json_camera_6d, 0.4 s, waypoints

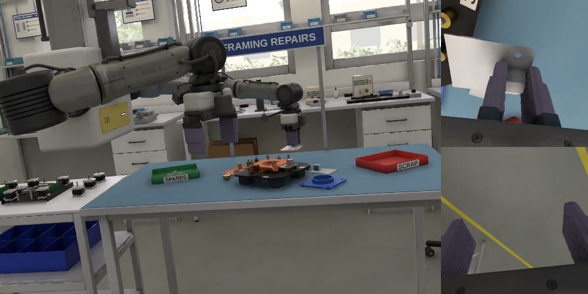R -14 -10 948, 12 98 18, 62 -21 75, 94. L 265 -21 1693, 11 98 17, 46 -20 87, 19. Base. Camera 412, -12 -98 -18
{"right": {"position": [-0.014, -0.010, 0.948], "rotation": [-0.772, -0.024, 0.635, 0.625, -0.213, 0.751], "gripper": 0.094}, "left": {"position": [0.265, -0.021, 1.693], "rotation": [-0.881, 0.019, 0.472, 0.459, -0.202, 0.865], "gripper": 0.019}, "base": [0.000, 0.000, 0.000]}

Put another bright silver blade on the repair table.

{"right": {"position": [-0.013, -0.010, 0.948], "rotation": [-0.772, -0.024, 0.635, 0.625, -0.213, 0.751], "gripper": 0.094}, "left": {"position": [0.314, 0.012, 1.759], "rotation": [-0.962, 0.072, 0.264, 0.245, -0.196, 0.949], "gripper": 0.000}, "base": [0.000, 0.000, 0.000]}
